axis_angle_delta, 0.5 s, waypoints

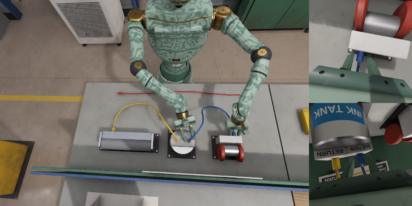R 732 70 146, 83 27 -49, -31 95 0, 36. L 680 342 63, 41 10 -91, -2 -99 -12, 36. Base. Camera 910 -29 1104, -37 -10 -92, -5 100 -8

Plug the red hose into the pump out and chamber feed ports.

right position: -12.0 -5.8 5.2; rotation: -0.68 0.48 0.55 15.3
left position: -6.0 0.4 8.0; rotation: -0.06 -0.09 0.99 12.8
base: 0.0 0.0 0.0
